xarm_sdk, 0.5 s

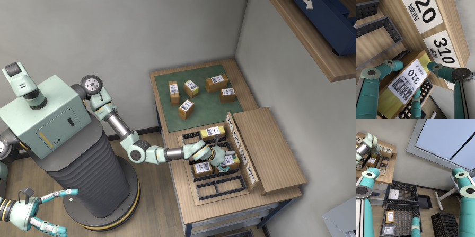R 484 -183 483, 73 58 -35, 61 -79 -5, 142, tips 0 -82 147, 71 41 147, -71 41 147. L 675 478 129, 39 56 -74, 43 60 68, 55, tips 0 34 147, 32 -17 147, -32 -17 147. Base. Camera 871 -91 1317, -38 41 -83, 74 67 -1
right.set_servo_cartesian([483.9, -182.6, 482.9, -172.4, -69.4, 30.5])
right.set_gripper_position(850)
right.move_thumb(0.0, -81.8, 146.7)
right.move_index(70.7, 40.8, 146.7)
right.move_middle(-70.7, 40.8, 146.7)
left.set_servo_cartesian([675.3, 477.5, 128.8, 137.5, -0.4, 144.9])
left.set_gripper_position(327)
left.move_thumb(0.0, 33.8, 146.7)
left.move_index(31.9, -17.1, 146.9)
left.move_middle(-31.8, -17.0, 147.0)
base.move(0.0, 0.0, 0.0)

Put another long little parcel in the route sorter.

right.set_servo_cartesian([483.9, -182.7, 482.9, -172.4, -69.4, 30.5])
right.move_middle(-70.7, 40.8, 146.8)
left.set_servo_cartesian([674.7, 477.4, 91.2, 137.5, -0.3, 144.8])
left.set_gripper_position(277)
left.move_thumb(0.0, 41.8, 146.7)
left.move_index(8.4, -17.3, 137.9)
left.move_middle(-8.2, -17.3, 138.0)
